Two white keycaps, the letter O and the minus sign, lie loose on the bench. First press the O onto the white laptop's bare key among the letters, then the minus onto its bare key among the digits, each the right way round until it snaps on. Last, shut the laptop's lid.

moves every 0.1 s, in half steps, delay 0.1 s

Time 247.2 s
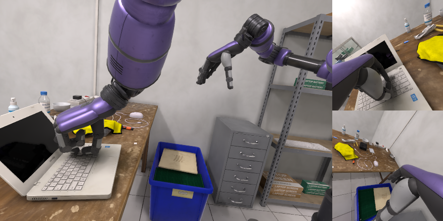C513 R571502494500600500430500572168t526482716i537682718m507683719r478684713l451681680e683440553 L432579390494599508597504526000t529435696i531403698m511423614r483427602l462429593e513447291

hold
hold
hold
hold
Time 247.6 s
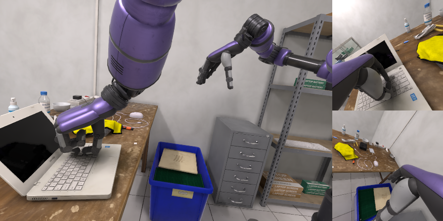C513 R571502494500600500430500572168t526482716i537682718m507683719r478684713l451681680e683440553 L432579390494599508597504526000t529435696i531403698m511423614r483427602l462429593e513447291

L500498496
hold
hold
hold
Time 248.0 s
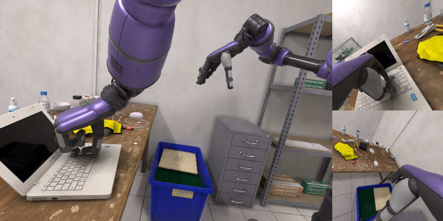C513 R571502494500600500430500572168t526482716i537682718m507683719r478684713l451681680e683440553 L432579390494599508597504526000t529435696i531403698m511423614r483427602l462429593e513447291

L502498498t500498499i500501500
L502500498t501500500i500501500l500500501
L502502498t500502500i500498500l500500501
Lt500503500i500497499l501500500
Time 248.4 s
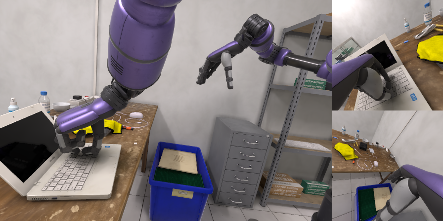C513 R571502494500600500430500572168t526482716i537682718m507683719r478684713l451681680e683440553 L432579390494599508596504526000t529435696i531402698m511423614r483427602l462429593e513447292

Lt499505500i499494500m500500502r500501501l501500501
L502496496t500505500i499494500m500499506r500500505l500501503
L502486496m500499507r500500506
L502474496t501501500m500499507r500500506l500501503
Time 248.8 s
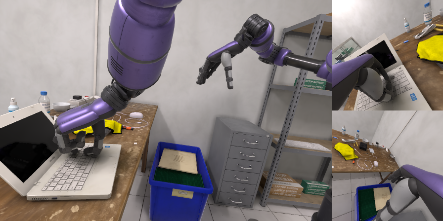C513 R571502494500600500430500572168t526482716i537682718m507683719r478684713l451681680e683440553 L432579390494599508597504526005t529441696i530396698m511422618r483427605l462429595e513447292

L506458496l501500503
L512446494500502496500m499500504r500500504l501500503
L528440491502504490500m499500504r500500504l501500503
L542436487502506486500l500500503e511494476
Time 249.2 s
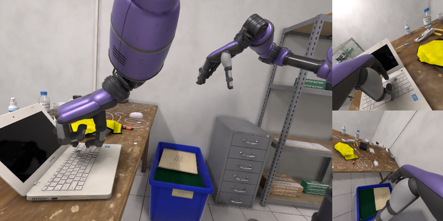C513 R571503494500600500430500572168t526482716i537682718m507683719r478684713l451681680e683440553 L434570390495599509597502525007t529441696i530394698m511422624r483427611l462430599e515445287

L550436485502508484500m500500503r500501502l500500503e511500476
L550440485502508484500m500500503r500501502l501501502
L544450489500506484500m500501503r500502502
L534460491500506486500l501501501
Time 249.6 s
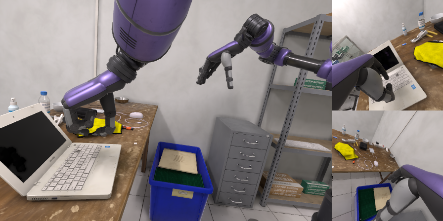C513 R572503494500600500430500572168t526482716i537682718m507683719r478684713l451681680e683440553 L445557388505599512598493520006t529441696i530394698m511423628r483428615l462431603e520448274

L526472493498504488500l501501501
L518482493498502492500m499500501
L508490494i501501500
hold
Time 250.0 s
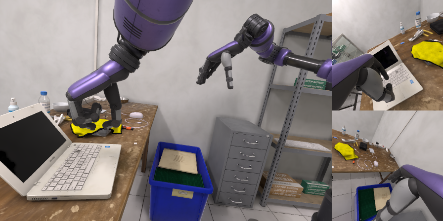C513 R571502494500600500430500572168t526482716i537682718m507683719r478684713l451681680e683440553 L450552387511599512598487518006t529441696i531394698m510424629r483430616l463432604e523449269

hold
hold
hold
Li500499500
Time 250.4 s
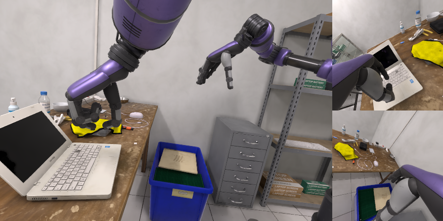C513 R571503494500600500430500572168t526482716i537682718m507683719r478684713l451681680e683440553 L450552387512599512597486518006t529441696i531394698m510424630r483430616l463432604e522449270

Lt522489502i499486506m499501508r500500502
L502498496t560462495i497430512m497485552r499500530l501503508
Lt576434474i505388494m495411588r493453584l494488550
Lt556416450i513387467m496333552r484362578l478427577
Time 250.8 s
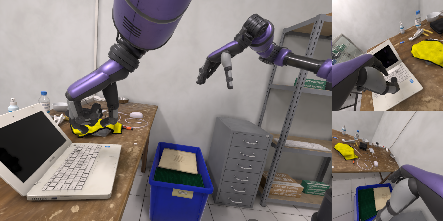C513 R571502494500600500430500572168t526482716i537682718m507683719r478684713l451681680e683440553 L450552387512599511597486518009t576417697i529345712m509418669r482432638l465434611e522449270

Lt510417439i515439469m497341495r489331521l459370541
Lt487445457i510479484m504414466r495377467l474375490
Lt490477478i505491491m503478483r502467481l492441477
Lt499503503i496510511m503502501r501498498l501482486
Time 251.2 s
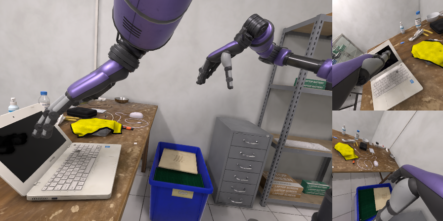C513 R571502494500600500430500572168t526482716i537682718m507683719r478684713l451681680e683440553 L450552387511599512598487518045t605322631i545258679m506244690r470256680l428298661e522449270

Lt499527519i484564541m499565530r501537523l503508507
Lt481550526i484622548m500649507r506622516l511564525
Lt459567513i491626525m503659443r511660455l526625495
Lt442569492i500591499m505597412r511615411l528617441
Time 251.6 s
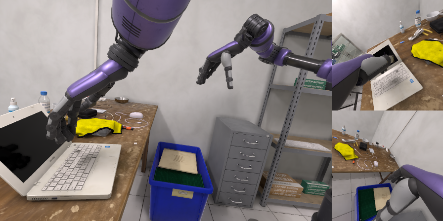C513 R571503494500600500430500572168t526482716i537682718m507683719r478684713l451681680e683440553 L450552387513598511597485517000t590360654i529351725m506366711r474355708l440340681e522449270

Lt459549491i503543492r505539425l507562426
Lt478526493i501514496r501503471l507512460
Lt489505493i501507498m500501496r500500492l505499487
L500500496t496500495i500501500m500500498l503499495
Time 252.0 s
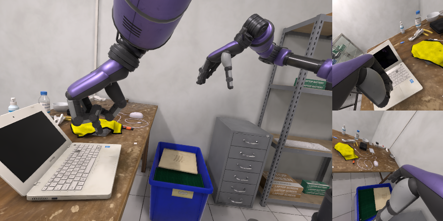C513 R571502494500600500430500572168t526482716i537682718m507683719r478684713l451681680e683440553 L450552387512599512597486518000t541423647i530415718m511424632r482430618l458433609e522449270

L496506498500500506500t498499496i499500500
L488516500498500512500t498500497i499500500
L478528501497500520500t499500497i500499500
L468538505497500526500t499500498i501500500
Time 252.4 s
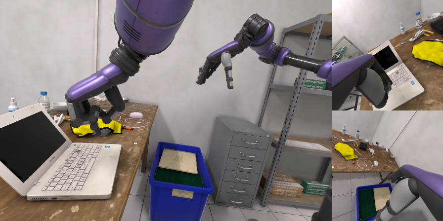C513 R571502494500600500430500572168t526482716i537682718m507683719r478684713l451681680e683440553 L447555387506599510598492518000t537423642i530416718m510423630r483430616l461432604e522448271

L464544505495500530500i500499500
L464546505495500532500
L470548507497500526500
L480548503499500520500i499497501
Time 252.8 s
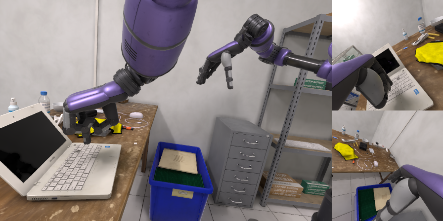C513 R571503494500600500430500572168t526482716i537682718m507683719r478684713l451681680e683440553 L438565389485599506598513517000t537424641i531419717m510423630r483430616l461432604e518447279

L490540500502500512500
L498530498502500506500
L500512496
hold
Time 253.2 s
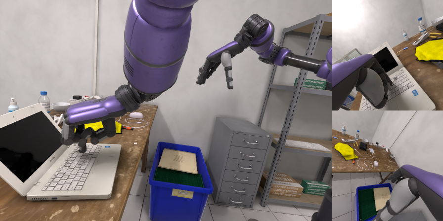C513 R571502494500600500430500572168t526482716i537682718m507683719r478684713l451681680e683440553 L435573389478597505596520517000t537423641i530418717m510423630r483430616l461432604e515448286

hold
hold
L496504498500502500500
L494510498
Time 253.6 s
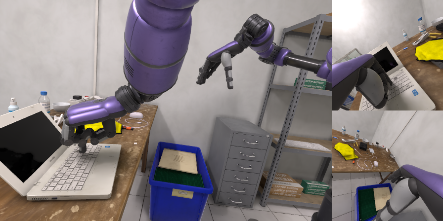C513 R571502494500600500430500572168t526482716i537682718m507683719r478684713l451681680e683440553 L435573390478597506596521517000t537423641i530418717m510423630r483430616l461432604e515448286

L496510498
L500506498
L502506496500500502500
L502510496i500497501
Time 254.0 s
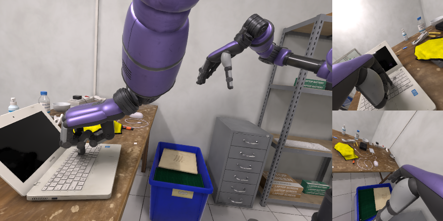C513 R572502494500600500430500572168t526482716i537682718m507683719r478684713l451681680e683440553 L433575390478597506596521516000t537423641i530418717m510423630r483430616l461432604e514449287

L502516496
L502520496i499496501
L502524496
L500526496i499495502
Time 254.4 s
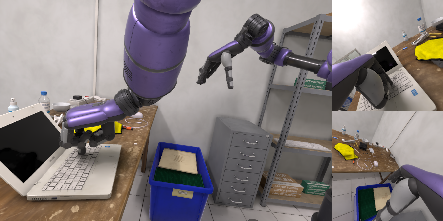C513 R572502494500600500430500572168t526482716i537682718m507683719r478684713l451681680e683440553 L433576390477597506596522517000t537423641i531419717m510423630r483430616l461432604e514449287

L502526496
Li499494502
hold
hold
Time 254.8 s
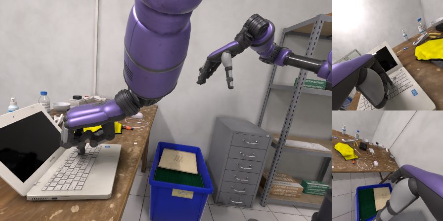C513 R572502494500600500430500572168t526482716i537682718m507683719r478684713l451681680e683440553 L434575390476597506596523517000t537423640i530418718m510423630r483430616l461432604e514449287

L500512494i499494502
L500492494
L500466494500500496500
L506440494500500492500
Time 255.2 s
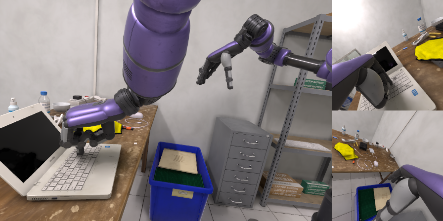C513 R571503494500600500430500572168t526482716i537682718m507683719r478684713l451681680e683440553 L434574390477597506596521516000t537423640i529413719m510423630r483430616l461432604e514449286

L514432492502500486500i500503499
L520444489503500478500i501504499
L526454485503498472500e506484494
L528450485503498470500e504486498
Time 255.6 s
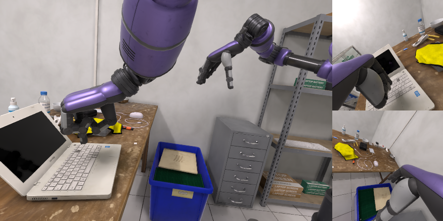C513 R571502494500600500430500572168t526482716i537682718m507683719r478684713l451681680e683440553 L438562388489599508598509517000t537423640i530415718m510423630r483430616l461432604e518447278

L528450487503500472500
L524456491503500476500
L518472491501500482500
L510482492500500488500
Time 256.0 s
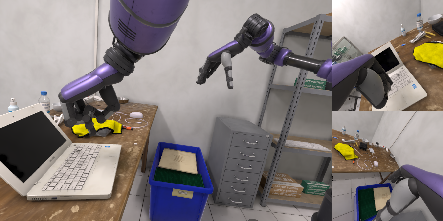C513 R572502494500600500430500572168t526482716i537682718m507683719r478684713l451681680e683440553 L444553387508599512598490517000t537423640i531417718m510423630r483430616l461432604e522448271

L506490494
L504494496
hold
hold
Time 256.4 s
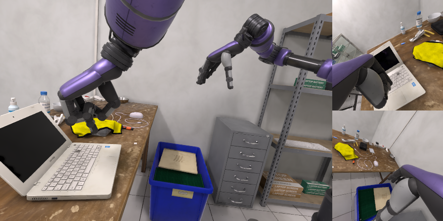C513 R571502494500600500430500572168t526482716i537682718m507683719r478684713l451681680e683440553 L445552386512599512598486517000t537423640i531417718m510423630r483430616l461432604e522448270

hold
hold
hold
hold
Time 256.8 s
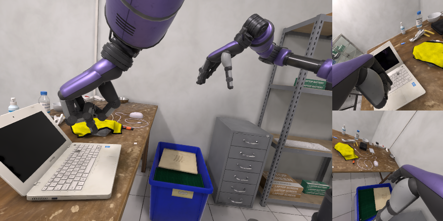C513 R571502494500600500430500572168t526482716i537682718m507683719r478684713l451681680e683440553 L445552386512599512598486517000t537423640i531417718m510423630r483430616l461432604e522448271

L498508498498500506500
L490518502498500512500
L484530506497500520500
L480538507495500526500
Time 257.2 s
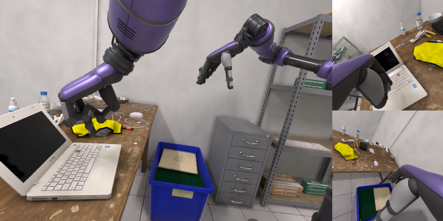C513 R571502494500600500430500572168t526482716i537682718m507683719r478684713l451681680e683440553 L443555387506599510598492517000t537423640i531417718m510423630r483430616l461432604e521447272

L478546509495500530500
L476546511497500532500
L482548507497500526500
L488550504499500520500
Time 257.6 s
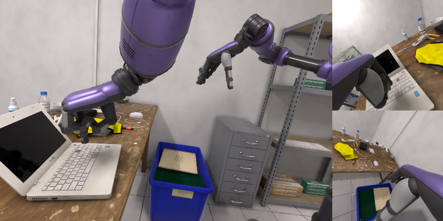C513 R571502494500600500430500572168t526482716i537682718m507683719r478684713l451681680e683440553 L436565390485599506598514517000t537423640i531417718m510423630r483430616l461432604e518446280

L494542502
L498530498502500504500
L500512498
hold
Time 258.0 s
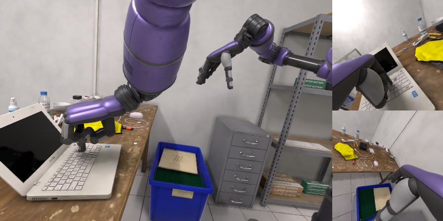C513 R571502494500600500430500572168t526482716i537682718m507683719r478684713l451681680e683440553 L434573390478597505596521517000t537423640i531417718m510423630r483430616l461432604e514447287

hold
hold
L498504498
L496510498
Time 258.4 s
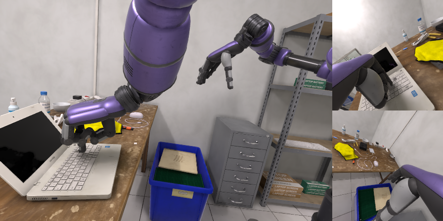C513 R571502494500600500430500572168t526482716i537682718m507683719r478684713l451681680e683440553 L434573391478597506596520517000t537423640i531417718m510423630r483430616l461432604e514447287

L496512498
L500508496500500502500
hold
hold
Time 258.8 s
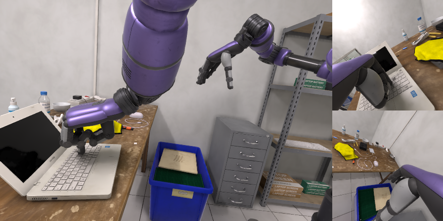C513 R572502494500600500430500572168t526482716i537682718m507683719r478684713l451681680e683440553 L433575391478597506596521517000t537423640i531417718m510423630r483430616l461432604e514448289

L506504496
L510502496i499498501
L512502496
L510502496
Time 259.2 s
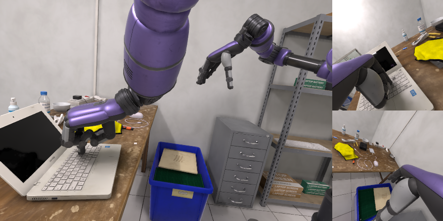C513 R572503494500600500430500572168t526482716i537682718m507683719r478684713l451681680e683440553 L434575391477597506596522517000t537423640i530415718m510423630r483430616l461432604e514448289

L508496496i499500500
L504488496i499499500
L502476496i500501500
L504464496500500498500i500502499
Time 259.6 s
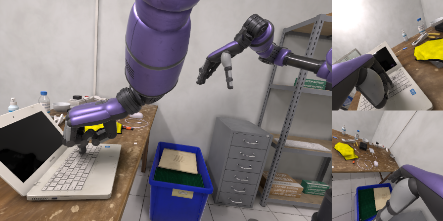C513 R571503494500600500430500572168t526482716i537682718m507683719r478684713l451681680e683440553 L435574391477597506596521517000t537423640i530414719m510423630r483430616l461432604e514448288

L506456494500500492500i500499500
L510454490500500486500i500501500
L514454486503500482500i499496501
L518454485503500478500
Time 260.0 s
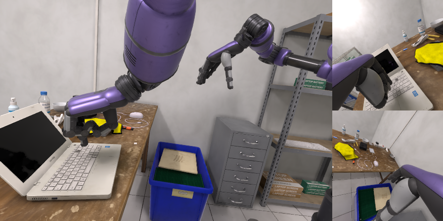C513 R571502494500600500430500572168t526482716i537682718m507683719r478684713l451681680e683440553 L437565390484599507597514517000t537423640i530414718m510423630r483430616l461432604e516446282

L519454483503500474500i500499500
L520454485505500472500i499495502
L518458487505500476500i499495502
L514466486503500482500i500498501
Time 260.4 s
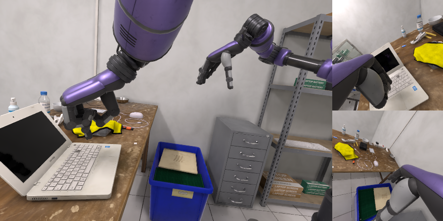C513 R571503494500600500430500572168t526482716i537682718m507683719r478684713l451681680e683440553 L443556388503599511598495517000t537423640i529409720m510424630r483430616l461432604e521447273

L510476488500500486500i500503499
L508484492498500490500i501505499
hold
L502494496i500503499
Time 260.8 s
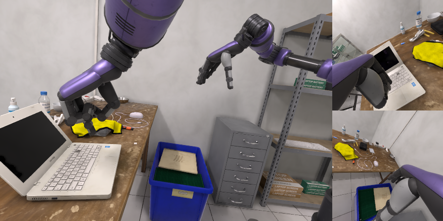C513 R571503494500600500430500572168t526482716i537682718m507683719r478684713l451681680e683440553 L445552387512599512598486517000t537423640i529411720m510424630r483430616l461432604e522447271

Li500504499
hold
hold
hold
L498504498500500504500
